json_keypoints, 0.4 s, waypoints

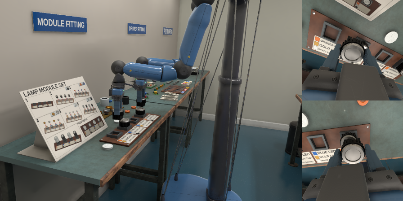R 399 25 917, 0 -1 -100, -13 -99 1, 59. L 470 302 917, 0 0 -100, 9 -100 0, 58. Base. Camera 134 1548 1314, 13 -96 -25, -99 -14 4
{"right": {"points": [399.7, 25.5, 1036.8, 404.2, 63.8, 916.6, 394.3, -14.2, 917.0]}, "left": {"points": [469.1, 302.6, 1036.7, 473.2, 263.7, 916.8, 466.1, 341.3, 916.7]}, "base": [0.0, 0.0, 0.000]}

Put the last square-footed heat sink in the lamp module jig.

{"right": {"points": [414.8, 118.5, 1026.9, 419.2, 151.5, 906.9, 411.3, 85.2, 906.9]}, "left": {"points": [462.7, 370.3, 1015.2, 464.6, 337.9, 895.0, 461.7, 404.3, 895.4]}, "base": [0.0, -0.2, 0.000]}
